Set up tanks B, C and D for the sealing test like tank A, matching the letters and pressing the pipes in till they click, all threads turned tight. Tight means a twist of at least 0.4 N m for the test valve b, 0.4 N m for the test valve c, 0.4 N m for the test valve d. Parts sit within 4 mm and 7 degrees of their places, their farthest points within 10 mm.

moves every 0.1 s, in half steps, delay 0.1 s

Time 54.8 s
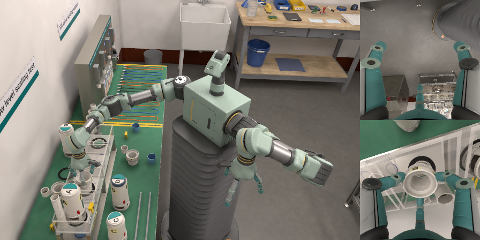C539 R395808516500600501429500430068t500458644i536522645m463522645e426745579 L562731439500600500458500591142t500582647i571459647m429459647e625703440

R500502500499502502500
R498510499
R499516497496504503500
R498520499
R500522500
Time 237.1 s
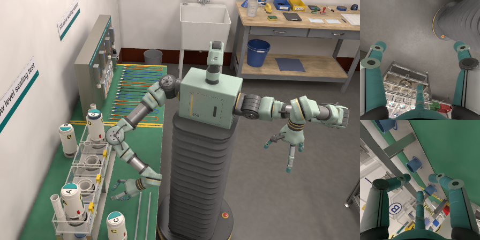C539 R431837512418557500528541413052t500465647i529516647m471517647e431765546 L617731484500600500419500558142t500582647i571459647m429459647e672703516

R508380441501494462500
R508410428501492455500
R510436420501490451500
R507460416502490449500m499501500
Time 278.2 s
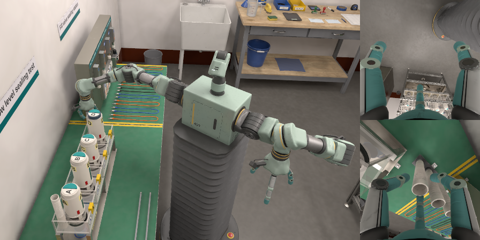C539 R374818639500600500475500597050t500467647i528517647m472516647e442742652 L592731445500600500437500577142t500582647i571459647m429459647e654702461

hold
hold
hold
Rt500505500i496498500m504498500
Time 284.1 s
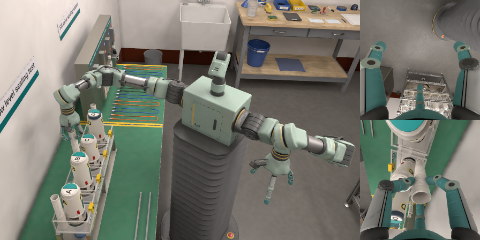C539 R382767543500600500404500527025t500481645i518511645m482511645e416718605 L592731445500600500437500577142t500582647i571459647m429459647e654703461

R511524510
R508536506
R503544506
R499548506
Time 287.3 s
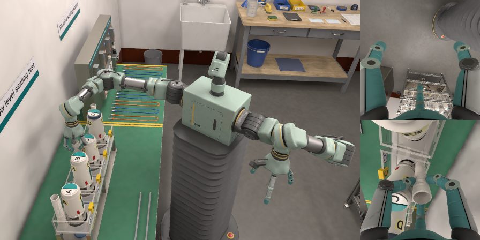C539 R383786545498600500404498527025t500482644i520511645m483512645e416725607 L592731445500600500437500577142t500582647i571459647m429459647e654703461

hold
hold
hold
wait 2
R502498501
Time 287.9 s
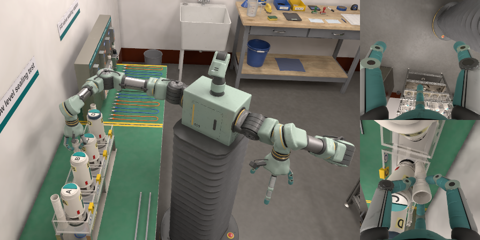C539 R383785545497600500404497527025t500482644i520511645m483512645e416725608 L592731445500600500437500577142t500582647i571459647m429459647e654703461

R503500499
R503502499
R504502500t500532479i459477466m539476466
R504500502t500512494i483491492m516490492
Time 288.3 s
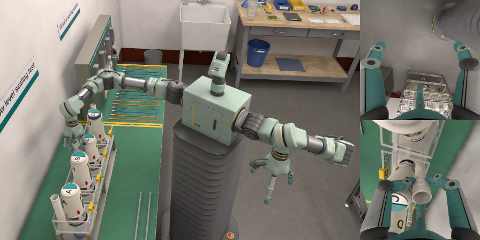C539 R383786544497600500404497527025t500481644i520510645m483512645e416725608 L592731445500600500437500577142t500582647i571459647m429459647e654703461

Rt500499500i500500501m500500501
R504496502500500500500t500498500i501501500m499501500
Rt500498499i502502499m498501499
R502498501t500497499i502502499m498501499
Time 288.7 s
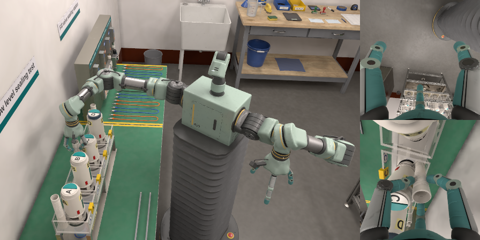C539 R383786545498600500404498527031t500479645i522511646m481514646e416725608 L592731445500600500437500577142t500582647i571459647m429459647e654703461

Rt500493501i504503500m494502500
Rt500493502i504503501m493502501
Rt500494502m495501501
hold
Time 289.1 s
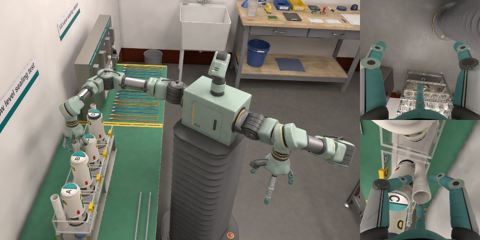C539 R383786544498600500404498527042t500472645i526514646m475516646e416725608 L592731445500600500437500577142t500582647i571459647m429459647e654703461

R504494502t500498501
R504476502
R503454504
R494424515500504500500m499500500
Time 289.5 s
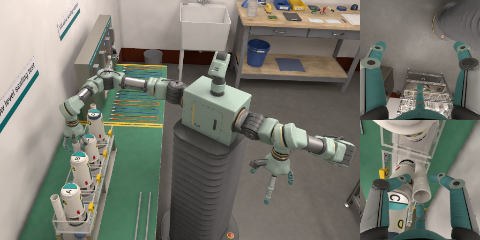C539 R383785544498600500404498527045t500469647i526515646m474516646e416725608 L592731445500600500437500577142t500582647i571459647m429459647e654703461

R484408530500508500500t500498500i502501500m498501500
R466426566500518500500
R451460599500528500500i502501500
R444498626500536500500m499500500
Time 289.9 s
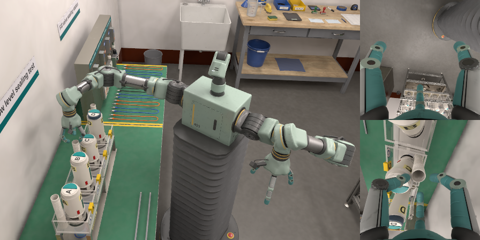C539 R380773550497600500405497532049t500467647i528516646m472516646e417721609 L592731445500600500437500577142t500582647i571459647m429459647e654703461

R445524641500538500500
R450538645501540498500
R455544648501540498500
R462544647500540500500
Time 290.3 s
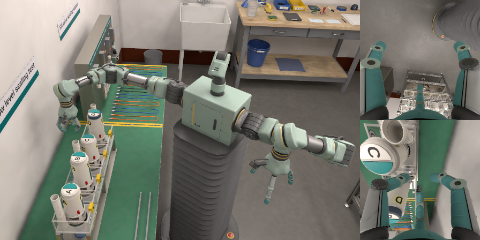C539 R370777573499600501415498553050t500467647i529516646m472516646e421724622 L592731445500600500437500577142t500582647i571459647m429459647e654703461

R468546648500540500500
R477548648500540500500
R485550650500540500500
R494550650500540500500
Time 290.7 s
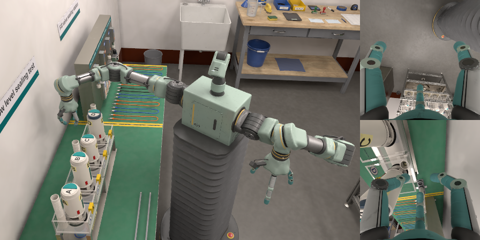C539 R366784592499600501426499567050t500467647i529516646m472516646e424727630 L592731445500600500437500577142t500582647i571459647m429459647e654703461

R503550650500540500500
R510550651500542500500
R515550650500542500500e544516559 Le498496499
R522550649499540502500
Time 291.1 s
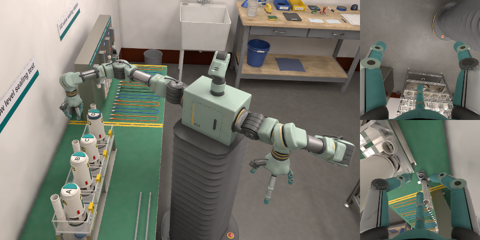C539 R365792615500600501442500582050t500467647i529516646m472516646e430729640 L592731445500600500437500577142t500582647i571459647m429459647e654703461

R530548646499540502500
R539548646500538500500
R545546640500538500500
R543538621500532500500e543516543
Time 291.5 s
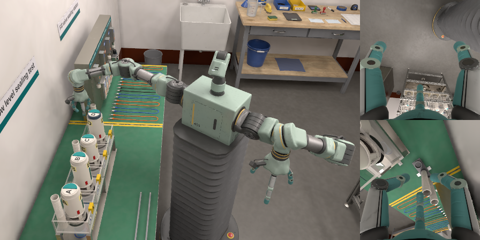C539 R369800638500600500461500592050t500467647i529516646m472516646e437732649 L592731445500600500437500577142t500582647i571459647m429459647e654702461

R539530594500524500500
R529518562500516500500
R518510539500510500500
R510504519
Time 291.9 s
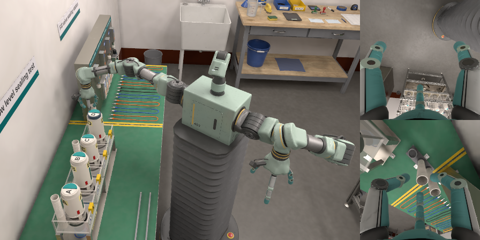C539 R374805652500600500473500596050t500467647i529516646m472516646e443734655 L592731445500600500437500577142t500582647i571459647m429459647e654702461

R506500510
hold
hold
hold
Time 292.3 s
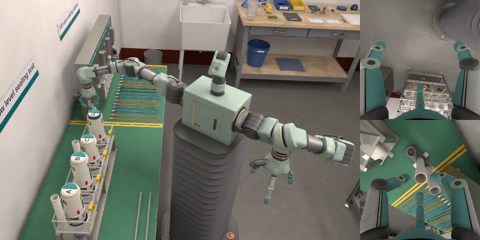C539 R375806654500600500475500597050t500467647i529516646m472516646e444734656 L592731445500600500437500577142t500582647i571459647m429459647e654702461

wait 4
R504496497
hold
hold
hold
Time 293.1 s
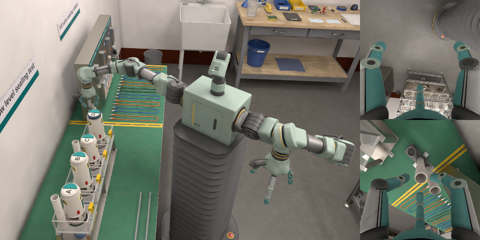C539 R375806654500600500475500597050t500467647i529516646m472516646e444734656 L592731445500600500437500577142t500582647i571459647m429459647e654702461

R501516503
R500536504
R499556502
R499564502
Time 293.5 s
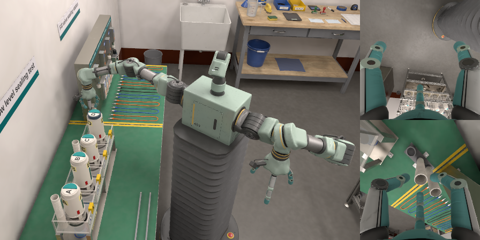C539 R375809654500600500475500597050t500467647i529516646m472516646e444734655 L592731445500600500437500577142t500582647i571459647m429459647e654702461

R500562500
R501552503
R504538502e494514490
R502522501
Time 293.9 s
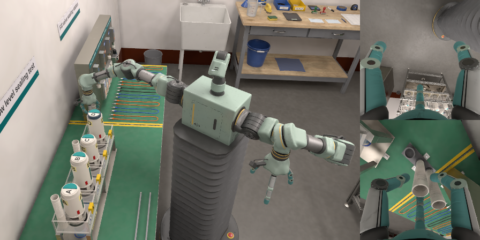C539 R374819654500600500475500597050t500467647i529516646m472516646e441736653 L592731445500600500437500577142t500582647i571459647m429459647e654702461

hold
hold
hold
Rt500504500i497498500m503498500
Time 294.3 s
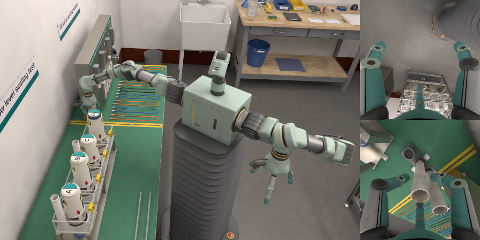C539 R374821654500600500475500597050t500467647i529516646m472516646e440737652 L592731445500600500437500577142t500582647i571459647m429459647e654702461

Rt500512500i490495500m510494500
Rt500512500i490495500
Rt500505500i493496500m507496500
Rt500512495i485491493m515491493
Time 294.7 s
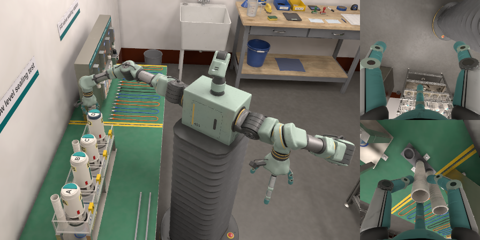C539 R374821654500600500475500597031t500478647i521512647m479512647e440737652 L592731445500600500437500577142t500582647i571459647m429459647e654702461

Rt500528483i466480475m534480475
Rt500541469i454474453m546474452
Rt500542467i454474449m546474449
Rt500540468i454474449
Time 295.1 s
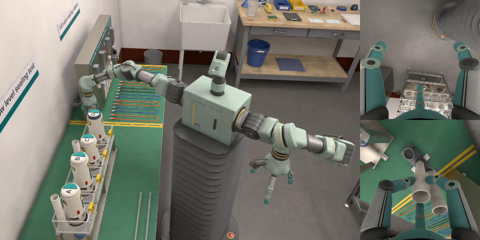C539 R374821654500600500475500597025t500481645i519510645m482511645e440737652 L592731445500600500437500577142t500582647i571459647m429459647e654702461

hold
Rt500539469
Rt500539470
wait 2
R504484500
R503466499
R497438489500496500500
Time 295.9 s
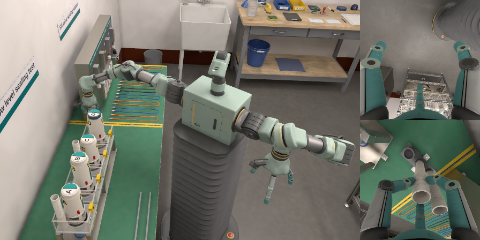C539 R374821654500600500475500597025t500481644i519511645m482511645e440737652 L592731445500600500437500577142t500582647i571459647m429459647e654702461

R484414474499490502500
R471402447500480500500
R459402422500470500500
R456406403500460500500
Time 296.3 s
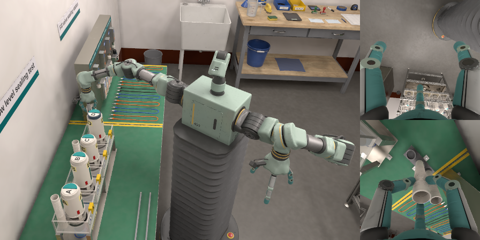C539 R372809650500600500469500595025t500481644i519511645m482511645e440734652 L592731445500600500437500577142t500582647i571459647m429459647e654702461

R459408391500456500500
R468406389500454500500
R476404386500454500500
R486402387500452500500
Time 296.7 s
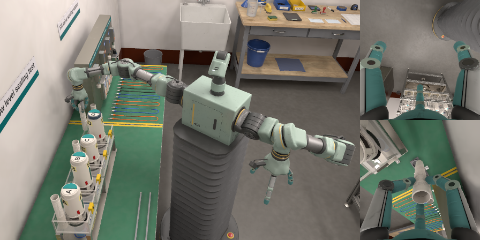C539 R366797635500600500451500587025t500481644i519511645m482511645e435731647 L592731445500600500437500577142t500582647i571459647m429459647e654702461

R495402387500452500500
R506402384500450500500
R515404384500450500500
R527408383502450501500i453475448m545472449
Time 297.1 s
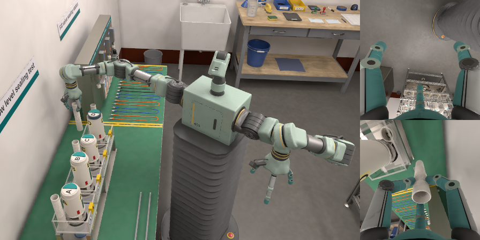C539 R364780616500600500428500570025t500481644i519511645m482511645e430728640 L592731445500600500437500577142t500582647i571459647m429459647e654702461

R535412385502450501500
R548420385500450500500
R559432386500450500500
R569450396500454500500
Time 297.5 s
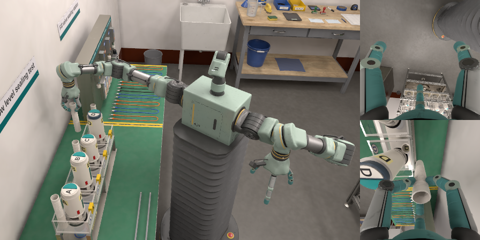C539 R368769600499600500414499551025t500481644i518511645m481510645e427726636 L592731445500600500437500577142t500582647i571459647m429459647e654702461

R574470410500458500500t500539471i454474450
R562496445500470500500
R546516476
R530524500
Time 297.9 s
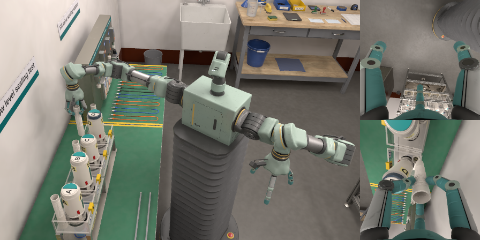C539 R379763585499600501405499530025t500481644i518511645m481510645e426725634 L592731445500600500437500577142t500582647i571459647m429459647e654702461

R517520506
hold
R504504505498500499500
R504500502
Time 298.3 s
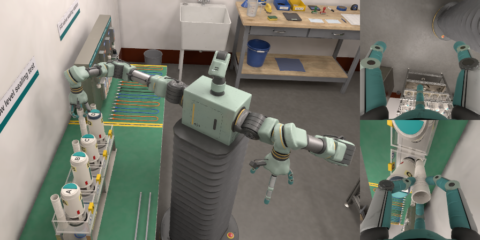C539 R382767585499600500404499527025t500481644i518511645m481510645e427726636 L592731445500600500437500577142t500582647i571459647m429459647e654702461

Rm547474449
hold
hold
hold
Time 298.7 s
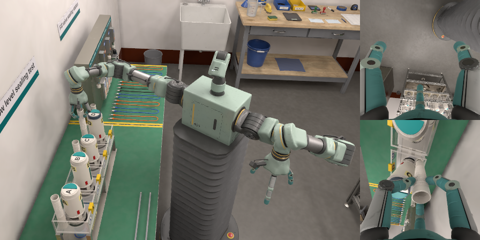C539 R382767585500600500404500527025t500481644i518511645m481511645e428726636 L592731445500600500437500577142t500582647i571459647m429459647e654702461

hold
R509504505502500501500
R512512506503500504500
R514524507
R510534507
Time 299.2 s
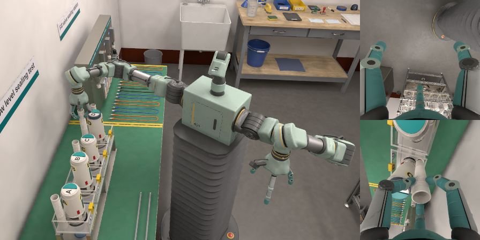C539 R383768586499600501404499527025t500481644i518511645m481511645e428726637 L592731445500600500437500577142t500582647i571459647m429459647e654702461

R503544506
R498548508
R495548509
R495542509
